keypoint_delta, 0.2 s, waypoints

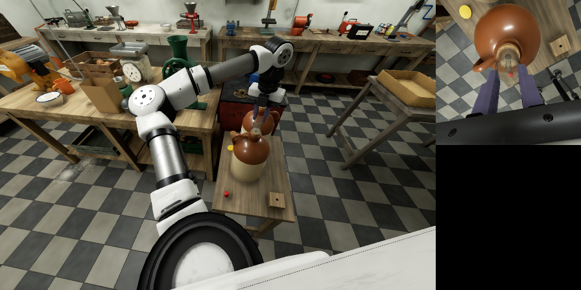R 163 361 449, 1 100 0, 88 -1 -47, 25. Base. Camera 749, 0 76 65, 100 0 0

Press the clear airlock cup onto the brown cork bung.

R500521500500501499500500500 B500500500
